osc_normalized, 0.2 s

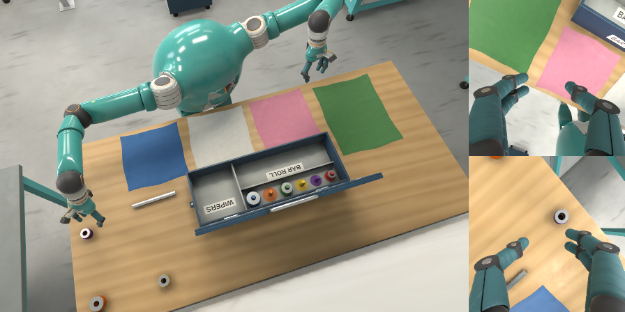R 280 -727 118, 15 -29 -95, -88 -47 1, 58, tips 0 -38 145, 12 37 147, -12 37 147. L 400 268 214, 19 1 -98, 0 -100 -1, 58, tips 0 38 145, 12 -37 147, -12 -37 147. Base. Camera 783 -454 1180, -31 24 -92, 65 76 -2

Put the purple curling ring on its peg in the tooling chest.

[-0.075, -0.183, -0.047, -0.007, 0.004, -0.109, 0.08, 0.000, 0.000, 0.000, 0.000, 0.000, 0.000, 0.000, 0.000, 0.000, 0.000, 0.000, 0.000, 0.000, 0.000, 0.000, 0.09, 0.000, 0.000, 0.000, 0.000, 0.000, 0.000, 0.000, 0.000, 0.000, 0.000, 0.000, 0.000]
